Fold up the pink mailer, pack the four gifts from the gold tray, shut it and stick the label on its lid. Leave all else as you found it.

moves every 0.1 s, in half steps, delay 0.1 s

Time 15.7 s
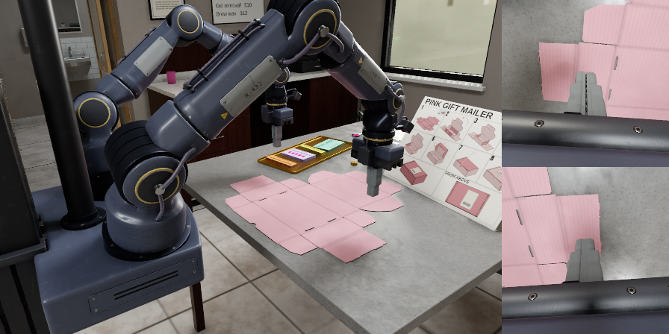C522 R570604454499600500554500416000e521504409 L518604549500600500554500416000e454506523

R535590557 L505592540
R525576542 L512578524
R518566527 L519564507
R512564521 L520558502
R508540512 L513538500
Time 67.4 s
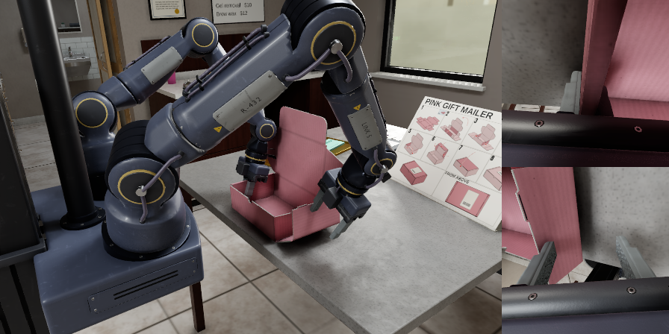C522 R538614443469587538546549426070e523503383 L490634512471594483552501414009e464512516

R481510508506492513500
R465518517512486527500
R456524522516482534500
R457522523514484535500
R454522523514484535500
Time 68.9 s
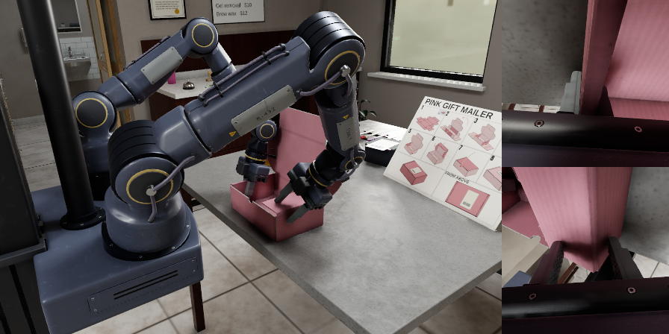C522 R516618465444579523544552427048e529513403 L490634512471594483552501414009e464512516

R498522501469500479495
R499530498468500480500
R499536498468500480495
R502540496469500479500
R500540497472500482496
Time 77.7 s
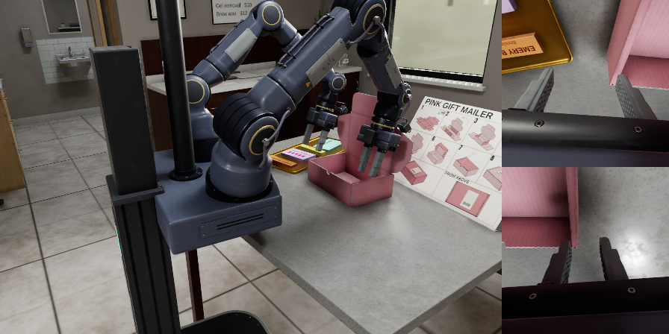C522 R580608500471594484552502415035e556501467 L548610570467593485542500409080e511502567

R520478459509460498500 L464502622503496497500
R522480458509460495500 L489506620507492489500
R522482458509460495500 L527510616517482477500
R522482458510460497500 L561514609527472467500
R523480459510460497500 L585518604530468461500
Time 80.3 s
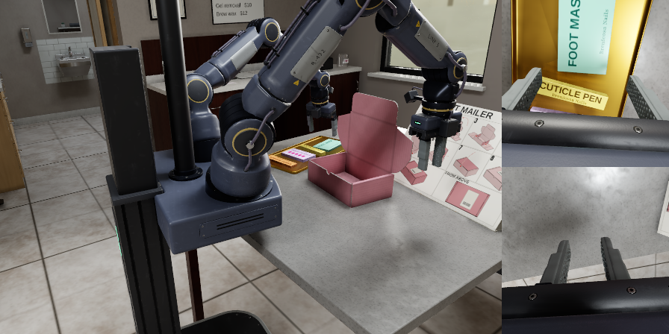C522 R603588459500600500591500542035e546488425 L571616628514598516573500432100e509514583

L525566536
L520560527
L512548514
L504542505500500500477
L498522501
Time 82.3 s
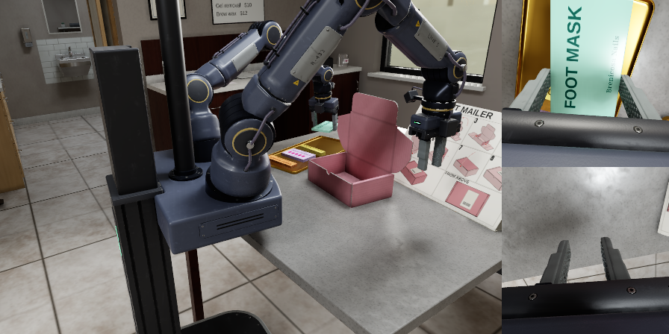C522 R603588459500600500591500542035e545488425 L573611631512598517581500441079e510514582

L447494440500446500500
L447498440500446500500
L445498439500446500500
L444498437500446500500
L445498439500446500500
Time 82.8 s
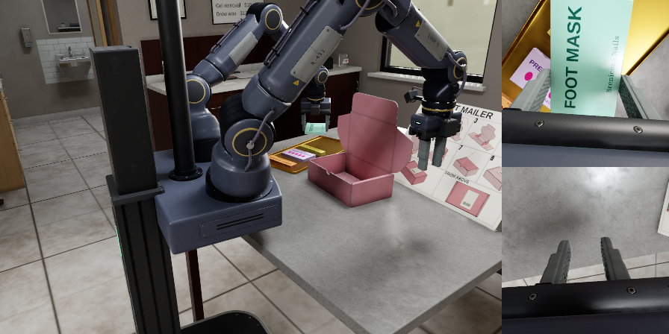C522 R603588459500600500591500542035e546488425 L560610616503598521599500484079e510501568

L447500437500446500500
L454500437500446500500
L464498433500450500500
L483498418498462501500
L500500401500478503500
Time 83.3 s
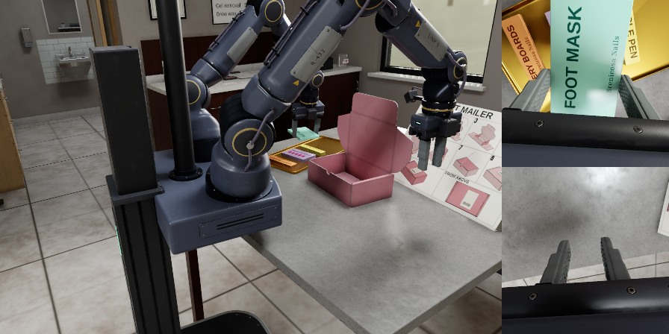C522 R603588459500600500591500542035e546488425 L548610600494598520595499531079e511495553

L523500391501490502500
L542498386
L551498386
L552500385
L552500385
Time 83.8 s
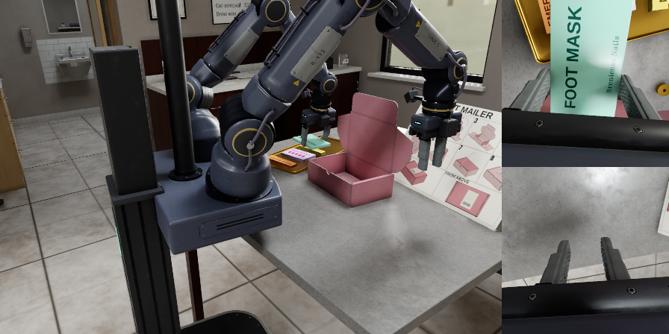C522 R603588459500600500591500542035e546488425 L555610573491598520591500541079e514495534

L552500388
L552498385
L552498385
L550498389
L547500395
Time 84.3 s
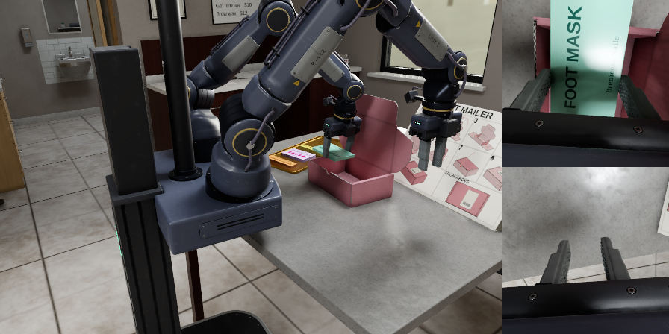C522 R603588459500600500591500542035e546488425 L569610543491598520591500541079e517500517

L530500430
hold
L498498501
hold
hold
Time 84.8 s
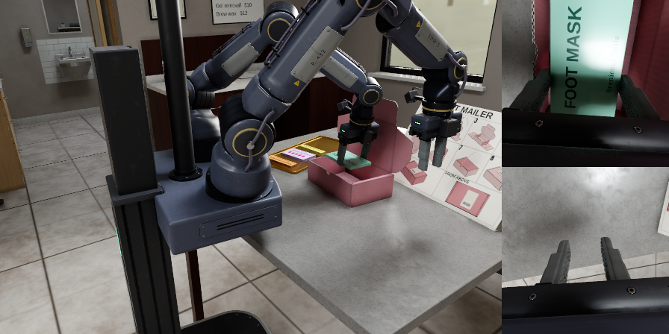C522 R603588459500600500591500542035e546488425 L575610529491598520591500541079e518505509

hold
L497498503
L495498504
hold
hold
L498498501
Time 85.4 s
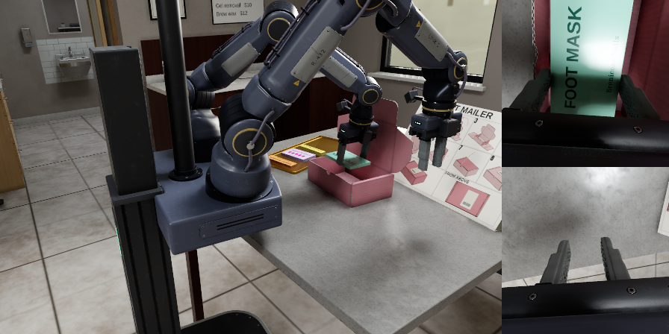C522 R603588459500600500591500542035e546488425 L575610529491598519591500541079e518505510

hold
L500514503
L503542503
L503566503
L501574502
L498570501499500498500
L498564501
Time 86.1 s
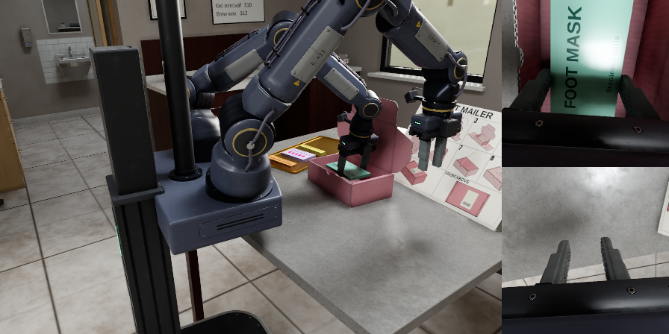C522 R603588459500600500591500542035e546488425 L576621529491598520591500541079e523512509

L497550503
L497538500
L497520500500500500513
L497508500
L498500501
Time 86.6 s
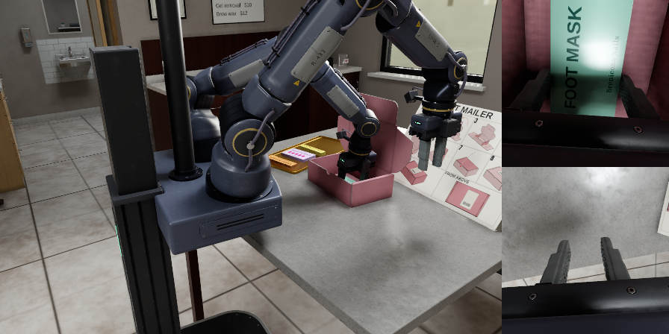C522 R603588459500600500591500542035e546488425 L576634529491598519591501541079e527520509

hold
hold
hold
L498474501
L498434501
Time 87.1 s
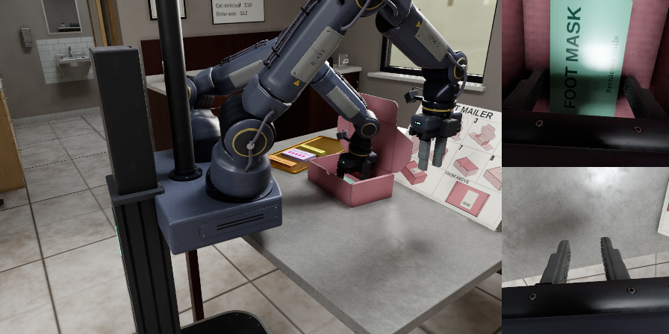C522 R603588459500600500591500542035e546488425 L576634529491598519591501541092e527521509

L497400503499500498503
L492390509
L480412535
L464446578
L449480606
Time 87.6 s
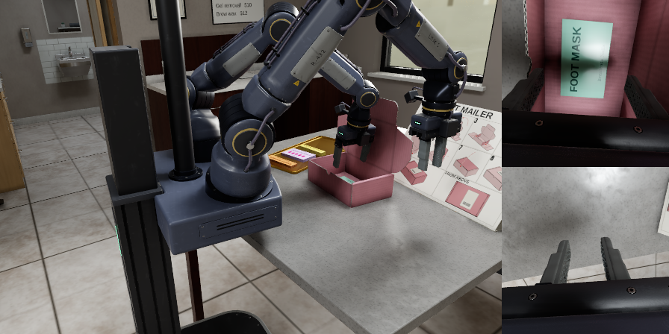C522 R603588459500600500591500542035e546488425 L574612534492598519591500541095e519506512

L442494620
L440498621
L440498621
L442498620
L443498619
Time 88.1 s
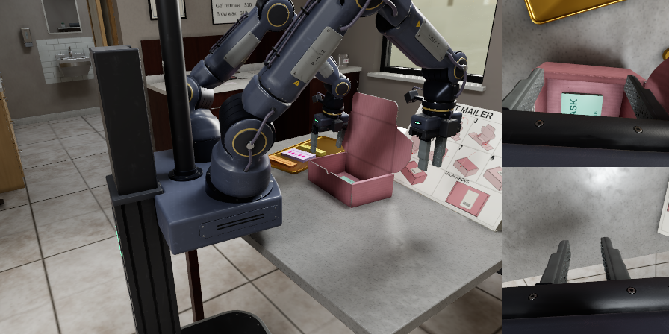C522 R603588459500600500591500542035e546488425 L560610565491598518591500541095e516497528

L442500620
L443500622
L452506614497494497500
L469514600491480492500
L489522580481466487500
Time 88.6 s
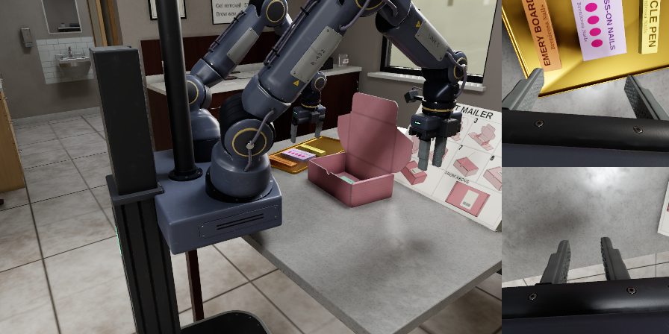C522 R603588459500600500591500542035e546488425 L547611595492598517590500544095e512495548

L505528564474456482500
L512526545477462485500
L508514519488482492500
hold
hold
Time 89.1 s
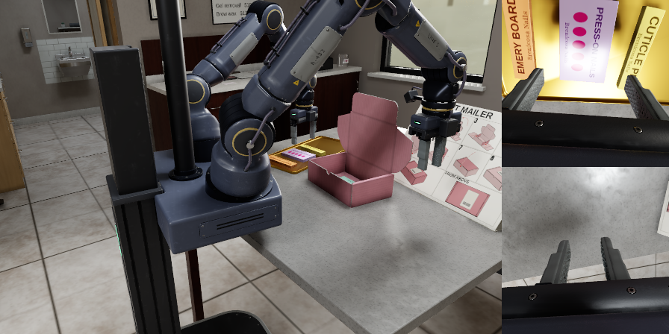C522 R603588459500600500591500542035e546488425 L548617607500600500576501566095e510501567

hold
hold
hold
L499498498
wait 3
L487530509
L476560521
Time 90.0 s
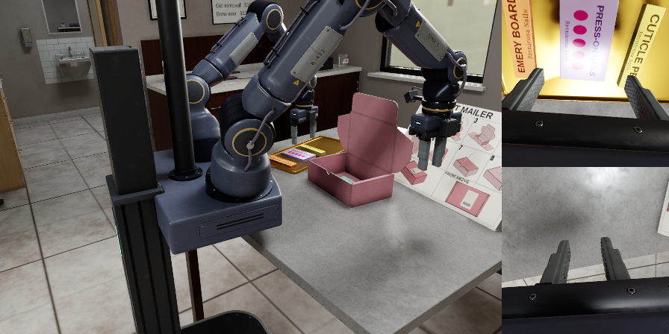C522 R603588459500600500591500542035e546488425 L548617606500600500576500565095e510501567

L474572522
L485556516
L490546506
L496538501500500500477
L499522498
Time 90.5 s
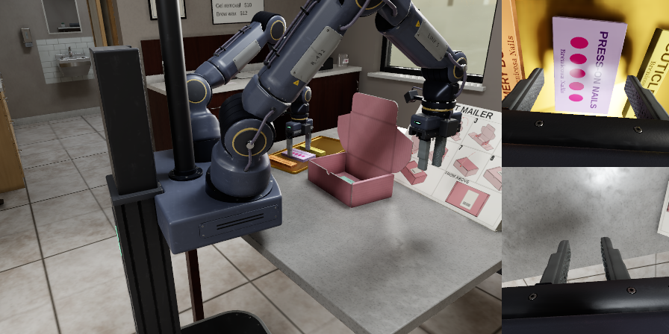C522 R603588459500600500591500542035e546488425 L544631610500600500576500565095e513510574

hold
hold
hold
hold
L498494501
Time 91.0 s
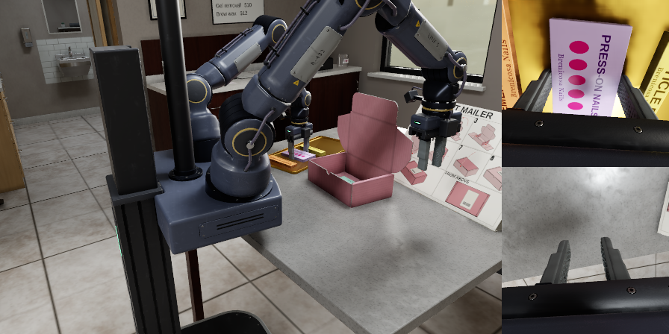C522 R603588459500600500591500542035e546488425 L544634610500600500576501565074e514512575

L498468501
L499436498
L499408496
L498400488500502500500
L501414470500516500500
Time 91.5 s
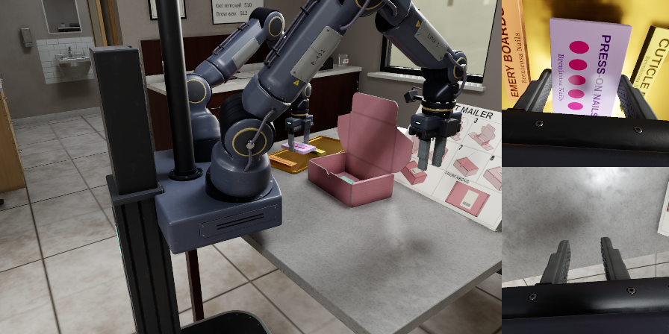C522 R603588459500600500591500542035e546488425 L544624610500600500576500565074e511505572

L503440445500532500500
L511470420500540500500
L521488404500538500500e496478461
L533498391500524500500e512488453
L543500387500510500500e522496442
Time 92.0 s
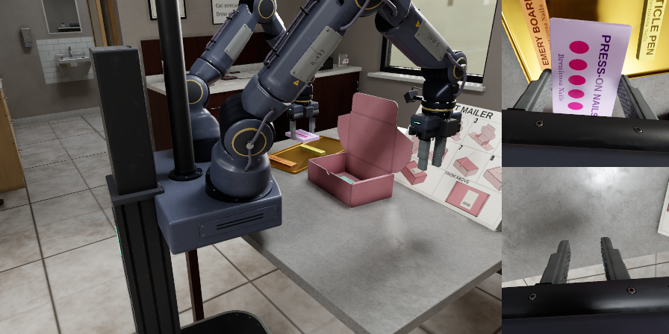C522 R603588459500600500591500542035e546488425 L546610595500600500589500545074e505493562

L549500385
L551500386
L552498388
L552500385
L552500388
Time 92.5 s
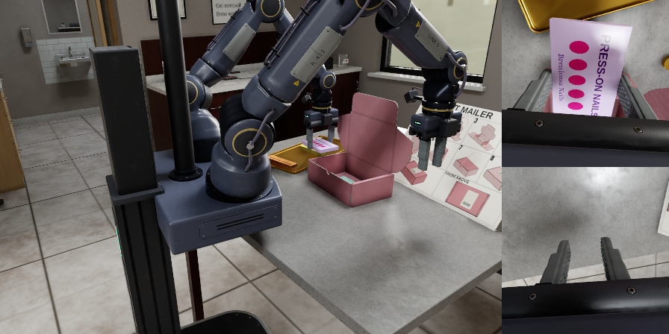C522 R603588459500600500591500542035e545488425 L559610566500600500591500541074e511493545

L552498388
L549498391
L547498397
L530500430
L511498473
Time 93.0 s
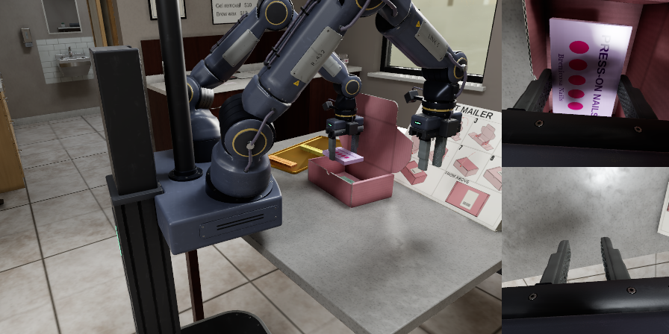C522 R603588459500600500591500542035e545488425 L572610537500600500591500541074e516498527

L498498501
hold
hold
hold
hold
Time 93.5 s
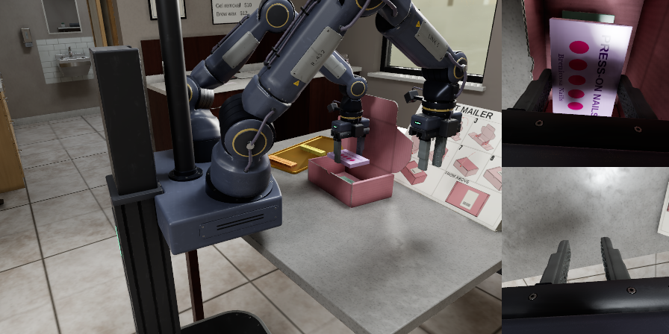C522 R603588459500600500591500542035e545488425 L574610534500600500591500541074e517499525

L498498504
hold
hold
hold
L497534500
L497570500
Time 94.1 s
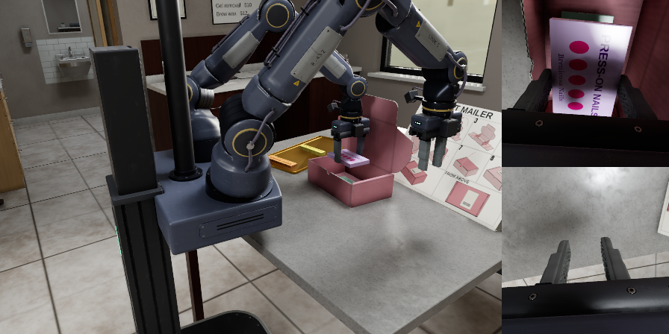C522 R603588459500600500591500542035e546488425 L574610534500600500591500541074e517499526

L496590501
L498582501
L496562501
L496542501500500500513
L497518500
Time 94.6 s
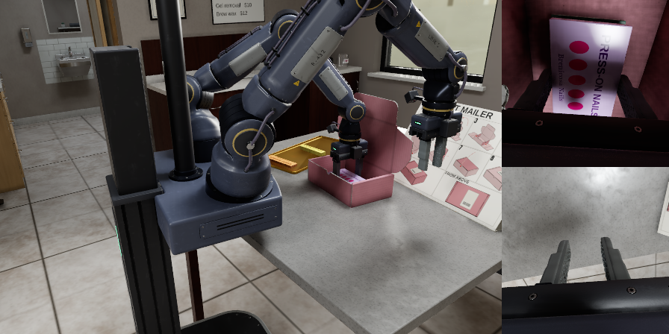C522 R603588459500600500591500542035e545488425 L574629534500600500591500541074e525510526

hold
hold
hold
hold
L498492501
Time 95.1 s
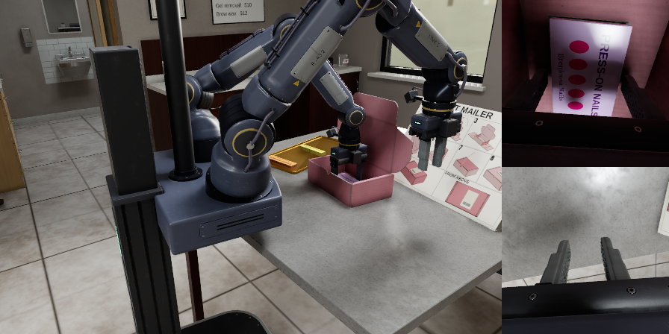C522 R603588459500600500591500542035e545488425 L574632534500600500591500541087e526512526

L498454501
L497414503500500500468
L488396513
L472408532500500500500
L449446564
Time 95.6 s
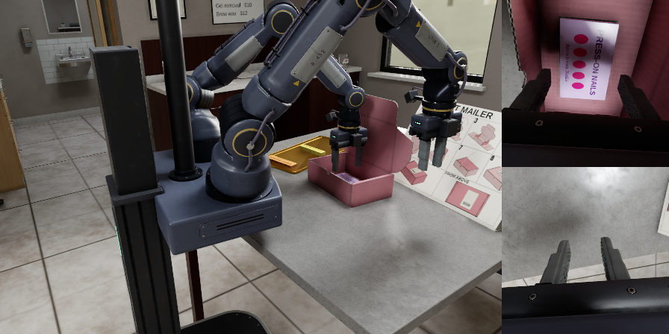C522 R603588459500600500591500542035e545488425 L573616536500600500591500541072e520503526

L429484592
L415508606500494500500
L413510608500488500500
L416510605500482500500
L415510606500480500500
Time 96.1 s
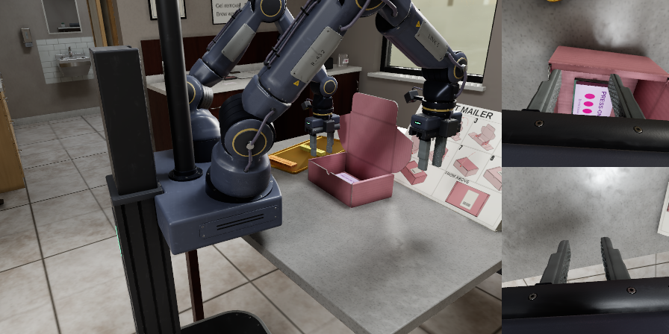C522 R603588459500600500591500542035e546488425 L555613559500600500589500546055e511492539

L415510606500478500500
L418510604501478502500
L419510603501478502500
L421510598500480500500
L450506561500488500500
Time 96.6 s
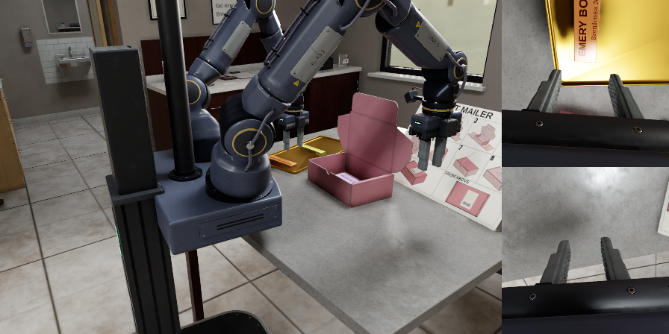C522 R603588459500600500591500542035e546488425 L534616586500600500578500562055e504490557

L477502525
hold
hold
hold
hold
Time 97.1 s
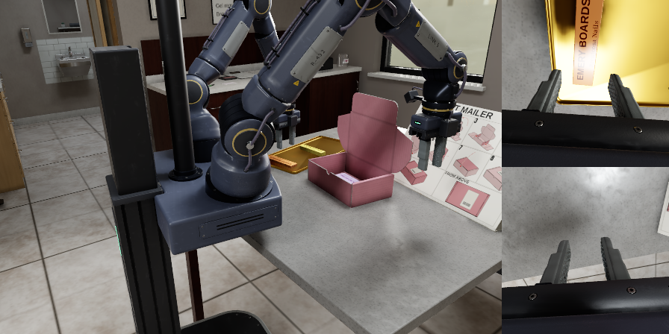C522 R603588459500600500591500542035e546488425 L529617592500600500576500565055e501491563

hold
L500500497
hold
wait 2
L486528512
L475558524
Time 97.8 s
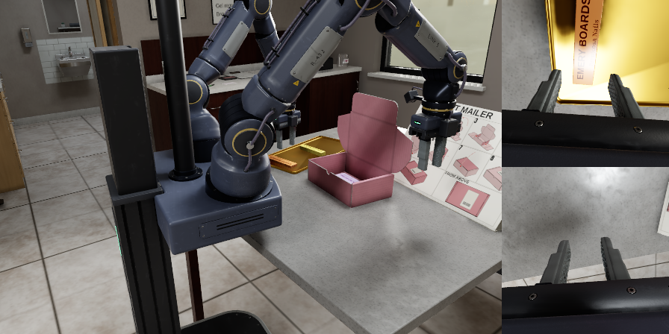C522 R603588459500600500591500542035e546488425 L529617591500600500576500565055e502491562

L474568525
L483558517
L491546508
L495538504502498499477
L497522500
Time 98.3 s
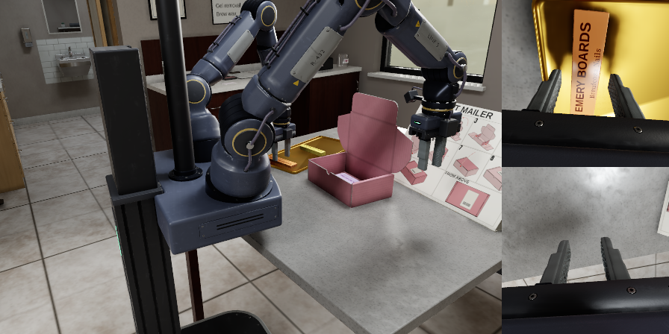C522 R603588459500600500591500542035e546488425 L525631596500600500576500565055e506500572

L499508498
L499500498
hold
hold
L497494500
L497466500
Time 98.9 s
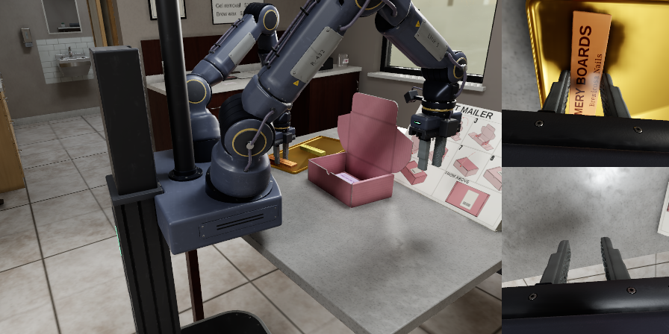C522 R603588459500600500591500542035e546488425 L525634596500600500576500565034e508502573

L499434498
L503406495e456436464
L511398485500502500500
L536414459500508500500
L561444430498514501500
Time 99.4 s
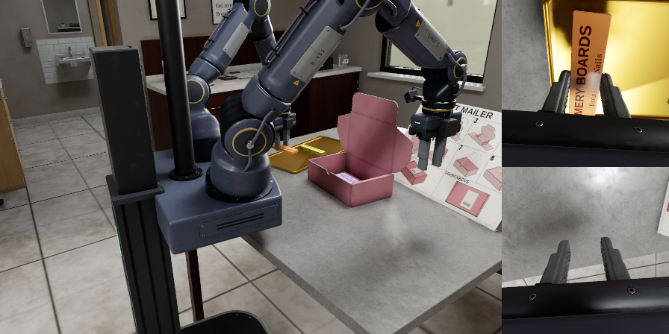C522 R603588459500600500591500542035e546488425 L526617595500600501576499565034e499491566

L577476411498518501500
L583492403500520500500
L585498402500520500500
L586500401500520500500
L583500403500518500500
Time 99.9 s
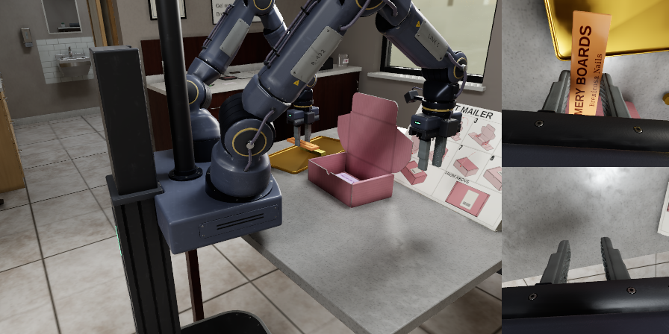C522 R603588459500600500591500542035e546488425 L545610573500600500585500552034e505488550

L586500401499518498500
L586498404499514498500
L585498402
L585498402
L578500410
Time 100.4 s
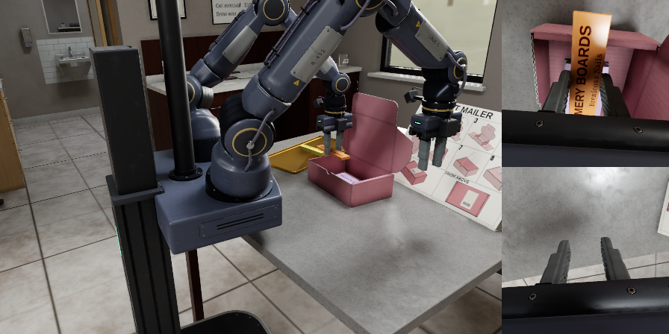C522 R603588459500600500591500542035e546488425 L567610548499600500591501541034e514495534

L552500440
hold
hold
L495498504
hold
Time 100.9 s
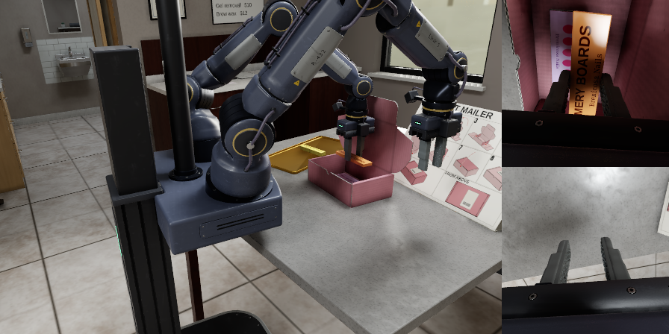C522 R603588459500600500591500542035e546488425 L578610536500600500591500541034e519501527

hold
hold
L497498503
hold
L497498503
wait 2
L496530501
L496562501
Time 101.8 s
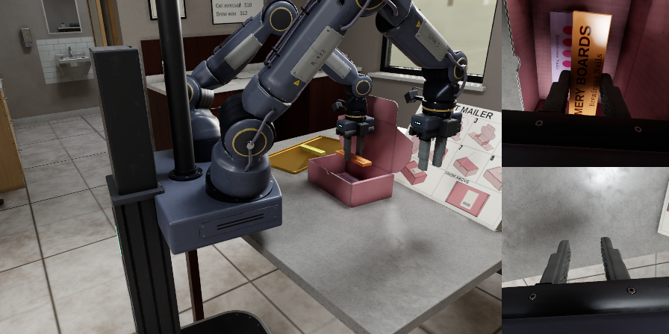C522 R603588459500600500591500542035e546488425 L578610536500600500591500541034e519501527

L496578501500502500500
L498570501
L498552501
L498532501502500499513
L497516500
